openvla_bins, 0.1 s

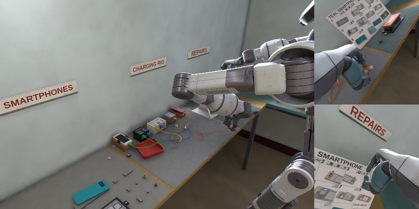R 567 -248 1756, -17 78 61, -47 -61 65, 4, tips 24 41 133, 27 76 136, 9 54 93. L 498 167 1465, -2 87 49, 31 48 -82, 3, tips 24 -41 133, 27 -73 136, 9 -56 79. Base. Camera 825, 0 -90 -44

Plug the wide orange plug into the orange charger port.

128 128 128 128 128 128 9 128 128 128 128 128 128 128 128 128 123 123 127 128 120 124 0 128 128 128 128 128 128 128 128 128 128 128 128
